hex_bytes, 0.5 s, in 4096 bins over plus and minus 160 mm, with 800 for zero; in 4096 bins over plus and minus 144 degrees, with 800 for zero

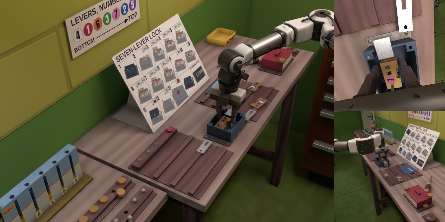R 175 849 1114, -2 100 1, 84 2 -54, 43. Base. Camera 882, -2 59 81, 100 4 0

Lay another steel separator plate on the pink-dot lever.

7EA7FC723800800800A70800800800
